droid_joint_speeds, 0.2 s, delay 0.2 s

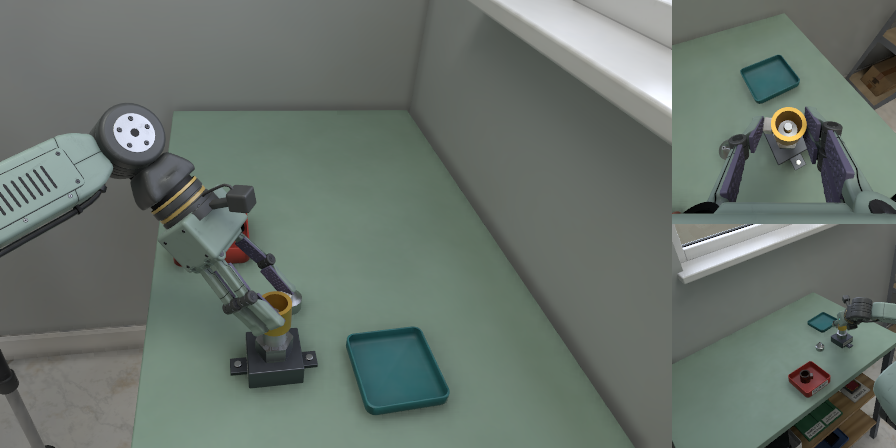R joints 89 100 -70 133 -110 81 69, 692 -178 111, 65 -25 -72, -36 -93 0, 51. Torso joints 587. Camera 694 -641 573, 11 80 -59, 99 -8 8

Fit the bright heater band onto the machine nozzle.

[0.00, -0.03, -0.07, 0.03, -0.07, -0.02, 0.02, 0.65, 0.000]
